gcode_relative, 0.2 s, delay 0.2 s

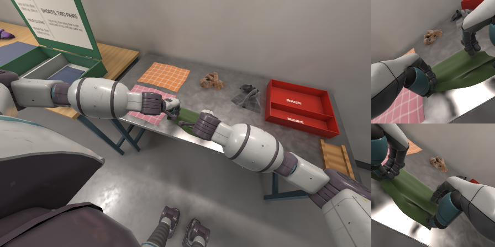R 533 93 51, 4 1 -100, 100 8 4, 55, tips 21 20 154, 30 95 155, 6 96 155. L 531 269 57, 1 -1 -100, -100 0 -1, 0, tips 21 -58 149, 31 -68 153, 6 -66 152. Base. Head 24 57. Camera 156 29 670, 49 22 -84, 41 -91 0

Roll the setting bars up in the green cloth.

T1 G91 G1 X-0.5 Y-0.1 Z-9.4 A0.0 B0.0 C0.0 S55.0
